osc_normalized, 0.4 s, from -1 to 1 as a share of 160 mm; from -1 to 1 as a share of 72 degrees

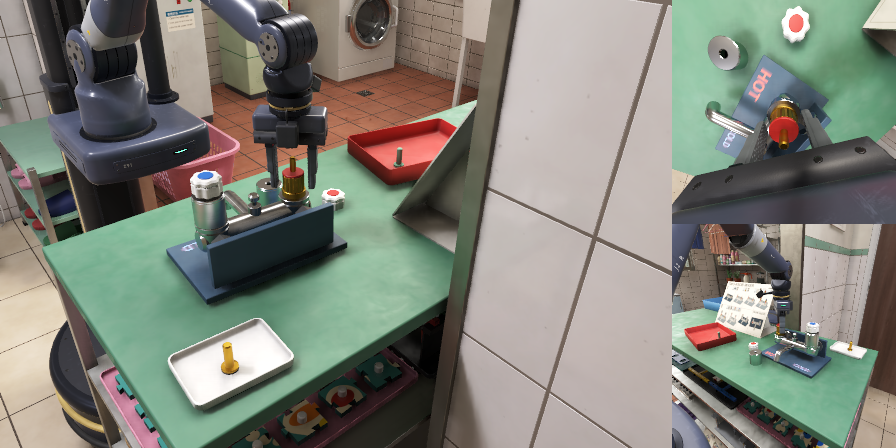R 597 103 118, 0 1 -100, 68 73 0, 51. Base. Camera 1280 -358 552, -66 53 -54, 63 78 1

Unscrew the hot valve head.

[-0.003, -0.003, -0.010, -0.001, 0.002, 0.000, 0.81, 0.000, 0.000, 0.000]
